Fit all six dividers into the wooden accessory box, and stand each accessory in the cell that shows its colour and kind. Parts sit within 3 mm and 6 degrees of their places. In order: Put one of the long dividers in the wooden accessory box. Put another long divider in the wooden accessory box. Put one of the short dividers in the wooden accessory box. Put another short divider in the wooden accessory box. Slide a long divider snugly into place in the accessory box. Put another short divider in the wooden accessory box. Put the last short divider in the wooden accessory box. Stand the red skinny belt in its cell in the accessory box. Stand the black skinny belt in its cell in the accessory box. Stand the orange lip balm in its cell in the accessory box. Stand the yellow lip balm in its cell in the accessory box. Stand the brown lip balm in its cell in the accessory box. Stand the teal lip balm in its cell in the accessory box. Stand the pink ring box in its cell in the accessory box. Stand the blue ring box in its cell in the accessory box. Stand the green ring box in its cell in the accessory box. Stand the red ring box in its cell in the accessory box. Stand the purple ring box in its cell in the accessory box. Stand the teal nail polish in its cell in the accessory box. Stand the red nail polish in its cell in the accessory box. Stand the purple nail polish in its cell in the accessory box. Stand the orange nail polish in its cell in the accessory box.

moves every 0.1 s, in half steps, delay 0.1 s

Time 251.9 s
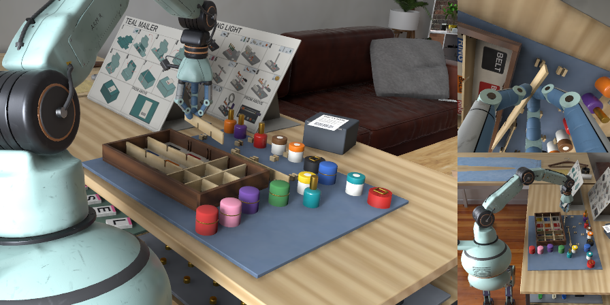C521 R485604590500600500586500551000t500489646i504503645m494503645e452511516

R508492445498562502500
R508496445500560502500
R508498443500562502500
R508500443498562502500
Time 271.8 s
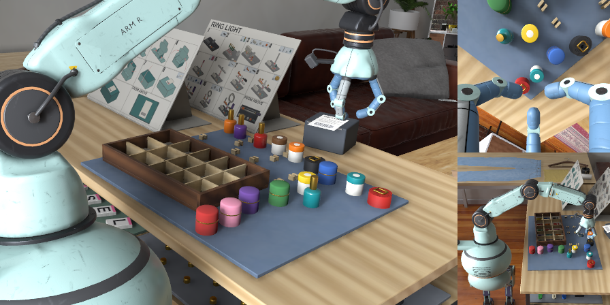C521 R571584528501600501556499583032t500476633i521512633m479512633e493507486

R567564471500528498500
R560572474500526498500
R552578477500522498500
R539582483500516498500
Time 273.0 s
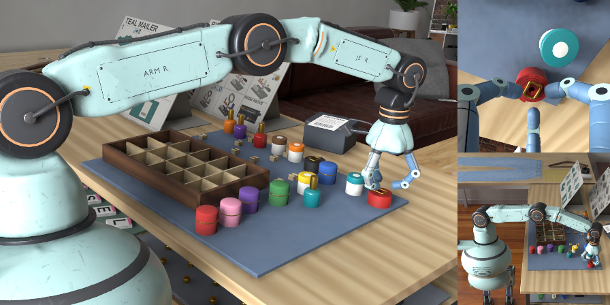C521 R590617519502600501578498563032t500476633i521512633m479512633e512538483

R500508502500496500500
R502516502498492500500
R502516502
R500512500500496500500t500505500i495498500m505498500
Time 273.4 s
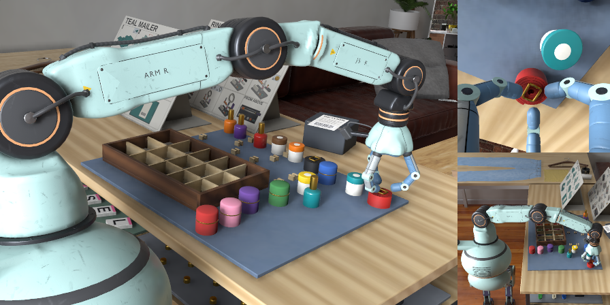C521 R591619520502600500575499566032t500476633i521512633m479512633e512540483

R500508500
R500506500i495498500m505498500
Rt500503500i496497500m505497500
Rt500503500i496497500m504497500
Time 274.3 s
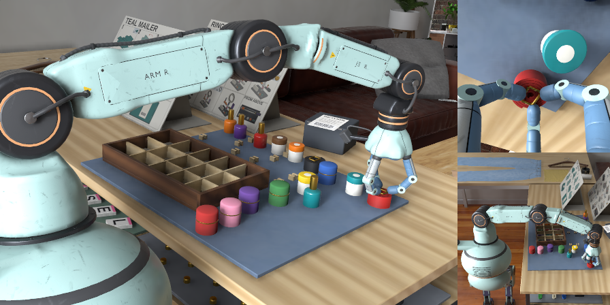C521 R591621520502600500575499567021t500480632i515509632m484509633e512541483

Rt500503498i495497497m506497496
R500500500t500504498i494496496m507496496
R500492500i493496496
R500478500t500505497i492496495m508495495
R498452500
R492434503t500506497i492495495m509495494
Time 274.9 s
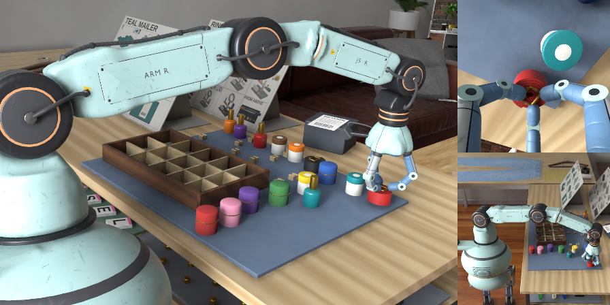C521 R591617520502600500575499567021t500480632i515509632m484509633e512540483

R461436517
R425448532
R403462541500498502500
R399474540
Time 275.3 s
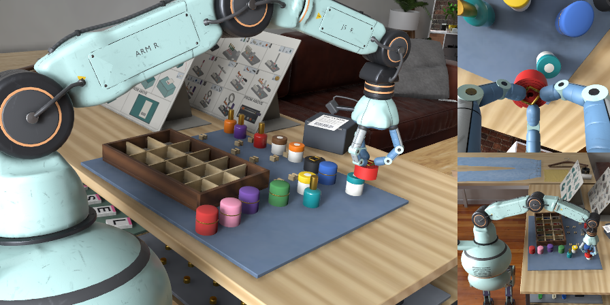C521 R579605525502600500574498567021t500480632i515509632m484509633e505523485

R401484541
R401488543500498500500
R399490542
R397492542500498502500
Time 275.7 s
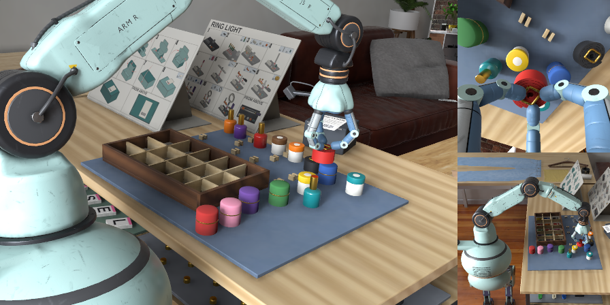C521 R557601534502600501573498568021t500480632i515509632m484509633e489506490

R399494542
R399496542500498502500
R397498542
R399500542500498502500
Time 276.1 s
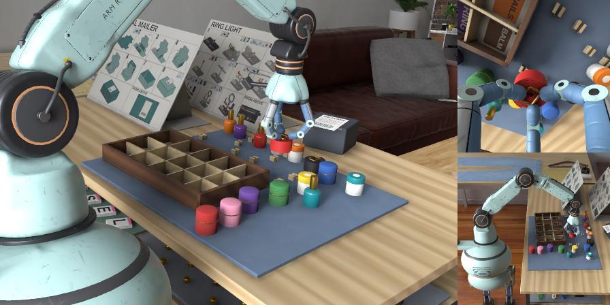C521 R535600543502600500572498569021t500480632i515509632m484509633e475497494

R399502542
R397504542500498500500
R397506544
R401508543500498502500
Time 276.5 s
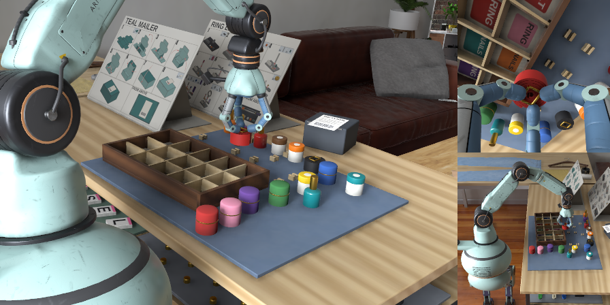C521 R512601552502600500572498570021t500480632i515509632m484509633e462492497

R403514541
R405516541502498502500
R421520533
R440522524
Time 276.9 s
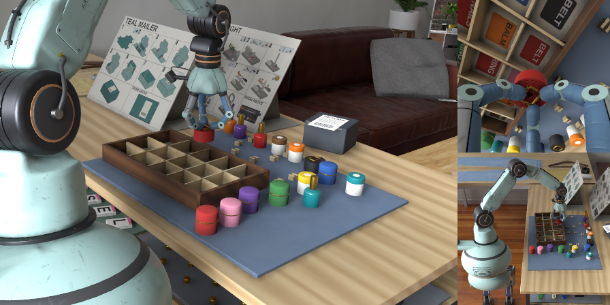C521 R491604560502600500571498571021t500480632i515509632m484509633e451491500

R464520513
R483516508
R494510503500498500500
hold
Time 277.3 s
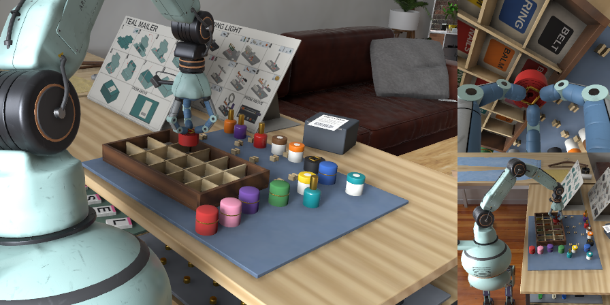C521 R484608563502600500571499571021t500480632i515509632m484509633e448493502

R500500500
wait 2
R502500500
R502502500498500500500
R502504502t500506496i493494496m510496494
R500510502498502500500
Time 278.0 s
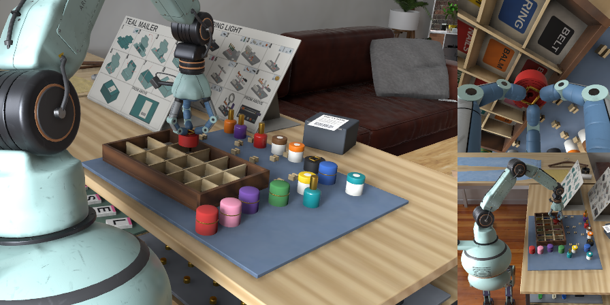C521 R484608563502600500570499571021t500480632i515509632m484509633e448493503

R500520500
R502528500
R500532500
R500530500
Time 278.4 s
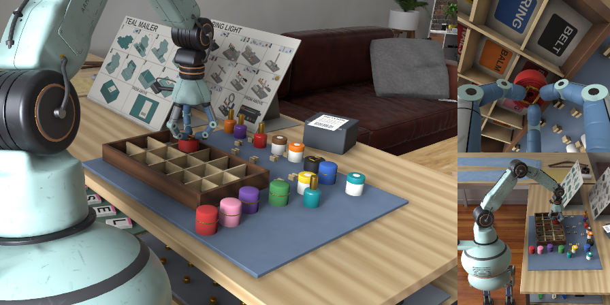C521 R485612563502600499571500571021t500480632i516508633m485509633e449496505

R500522500
R500516500t500505497i494496496m506496496
R500508500t500502499i498499499m502499499
R500504500t500499500i501500500m499501500
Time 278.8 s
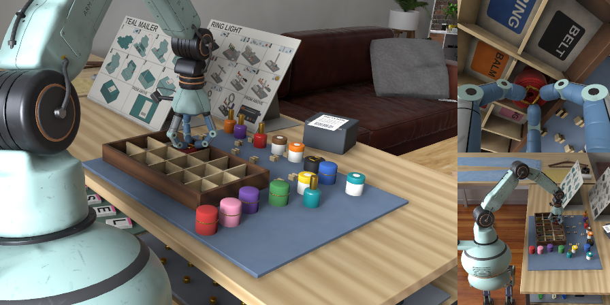C521 R485618563502600499571500571021t500480632i516508633m485509633e449498507

Rt500497500i503502500m497502500
Rt500497500
Rt500498500i503502500m497502500
Ri503501500
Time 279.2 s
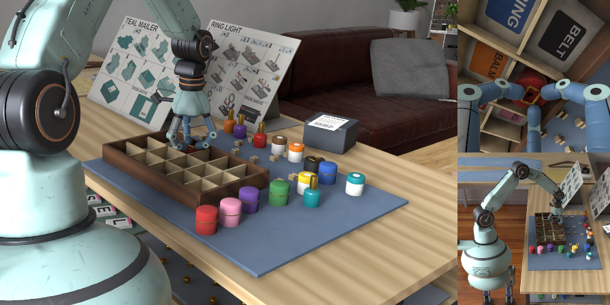C521 R485618563502600499571499571025t500478632i517509633m483510633e450498507

hold
R500492500
R502482500500496502500t500498500i502502500m498501500
R522474499500484500500
R549472499500472500500
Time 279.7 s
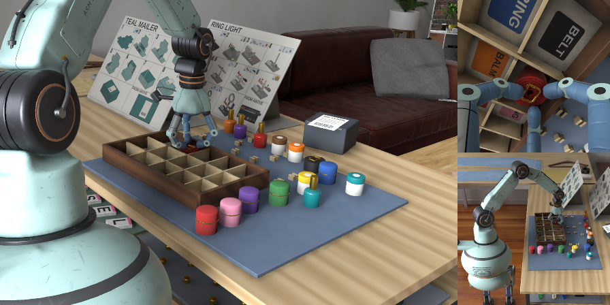C521 R485616563501600499570500572030t500477632i520511633m481512633e450497506

R573478498500458500500m499500500
R587486496500446500500
R595490497500440500500
R595494497500440500500
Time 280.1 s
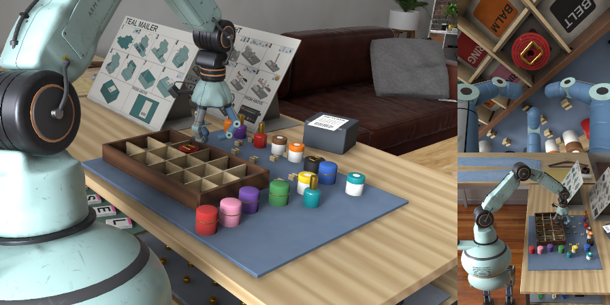C521 R499612563501600500545500589033t500475632i522512633m479512633e457498505

R595498497500442500500
R595500497500442498500
R593500497500442498500
R593502497500440498500
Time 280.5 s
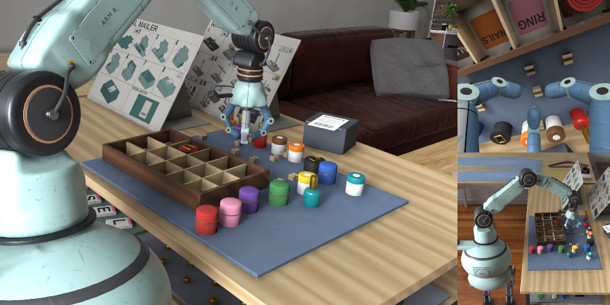C521 R520611563500600500502500600033t500475632i522512633m479512633e469506506

R593504497500440498500
R595506497500442498500
R595510497500442498500
R589514496500444498500
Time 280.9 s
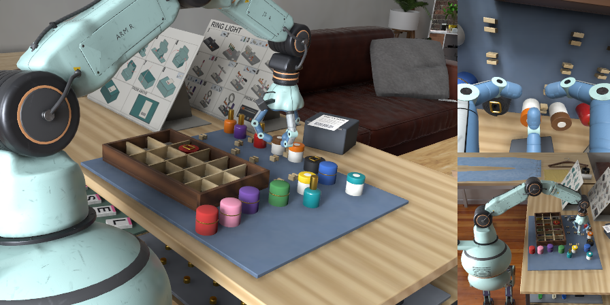C521 R541611562500600500459500591033t500475632i522512633m479512633e482517505

R575514498500454498500
R559516498500464498500
R536516499500476500500
R518512501502488500500
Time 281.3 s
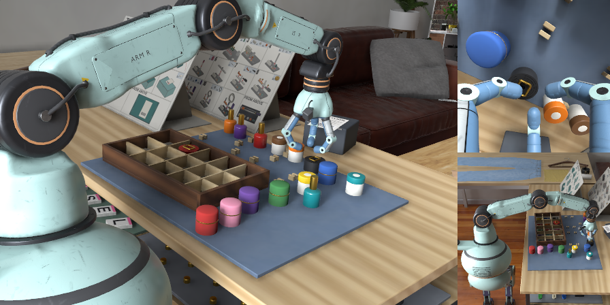C521 R557615562500600500429500571033t500475632i522512633m479512633e494535504

R508508501
hold
hold
R500500502
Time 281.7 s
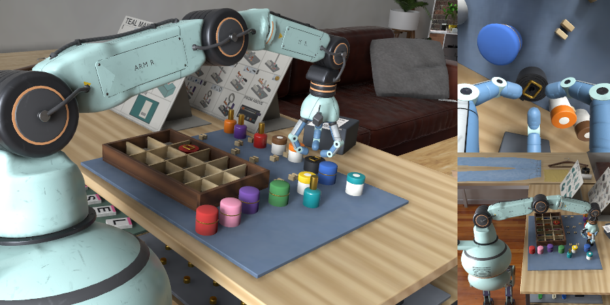C521 R560617562500600501426499567033t500475632i522512633m479512633e496540504

hold
hold
R500508500
R500516500498500498500
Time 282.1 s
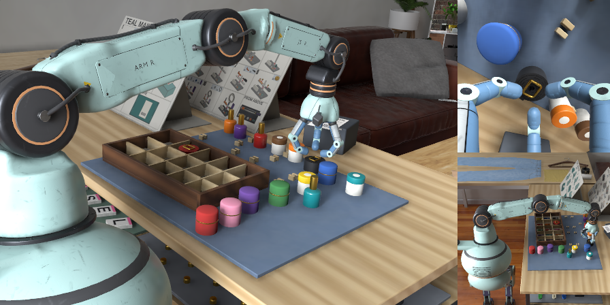C521 R560617562500600501426499567033t500475632i522512633m479512633e496540504

R500518500
R500514500t500505500i496498500m504497500
R500510500
Rt500505500i496498500m505497500
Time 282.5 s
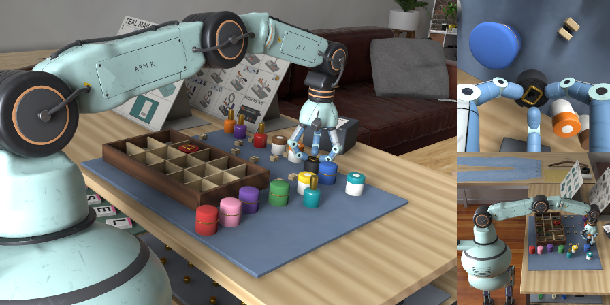C521 R560620562501600500426500567029t500478632i520511633m481511633e496541504

R500502500t500503500i496498500m505498500
Rt500503500i496498500m502499500
Rt500503500i496498500m500500499
R500502500t500500499i498499499m503498498
Rt500501498i496497497m506497496
hold
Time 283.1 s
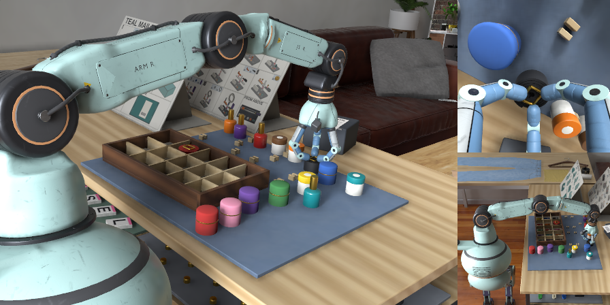C521 R560620562501600500426500567021t500481632i516509633m484509633e496541504

Rt500502498m506497497
Rt500503498i495498497m507497497
R500500500t500504498
R500492500i494497496m508496496
R500478500t500505497i493497495m509496495
R498454500500502500500t500506497i492496495m509495494
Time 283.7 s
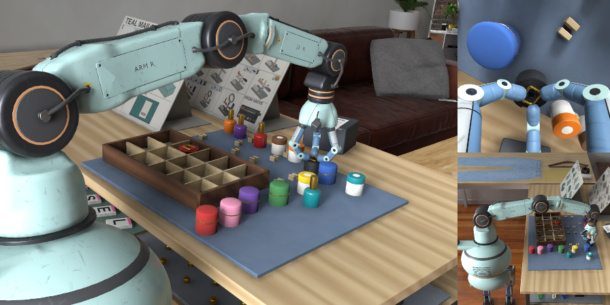C521 R560620562501600500426500567021t500481632i516509632m484509633e496541504

R490438501500506500500m510495494
R454444508500524500500
R417458515500542502500
R397474518500552502500
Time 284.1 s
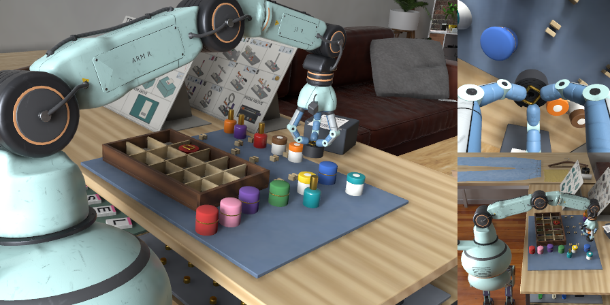C521 R556609563501600501432500573021t500481632i516509632m484509633e492530504

R392484519500556500500
R394488519500556500500
R395492517500554502500
R395494517500554502500
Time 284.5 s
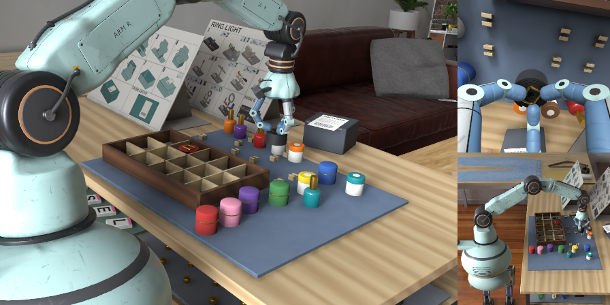C521 R533605567502600500466500594021t500481632i516509632m484509633e476512506

R392496519500556502500
R392498519500558502500
R397500518500556502500
R397502518500554500500
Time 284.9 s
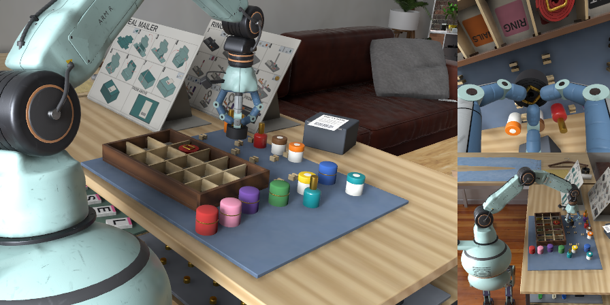C521 R509604570501600500508500600021t500481632i516509632m484509633e462503507

R394504519500556500500
R396506520500554502500
R398508518500552502500
R417510515500544500500
